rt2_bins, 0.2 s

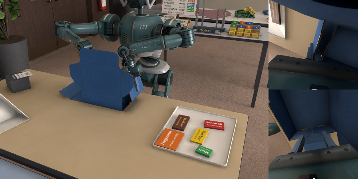R 448 -126 87, -2 -1 -100, 100 4 -2, 60. L 431 163 101, 1 31 -95, 4 -95 -31, 3. Base. Camera 1532 695 709, -80 -40 -45, -44 90 -1

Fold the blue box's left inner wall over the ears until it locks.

0 128 128 128 128 128 128 114 129 111 135 134 128 128 254 128 128 128
